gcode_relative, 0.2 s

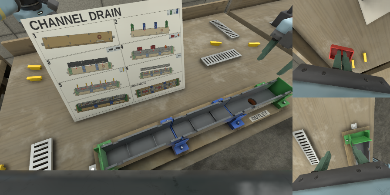R 543 -420 116, -1 0 -100, -93 -37 1, 68. L 684 369 109, 0 0 -100, -92 40 0, 5. Base. Head 0 56. Camera 205 0 415, 56 0 -83, 0 -100 0

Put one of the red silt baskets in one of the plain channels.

T2 G91 G1 X0.0 Y0.0 Z0.0 A0.0 B0.0 C0.0 S0.0
M100 (base) 1.1 -4.6 1.0
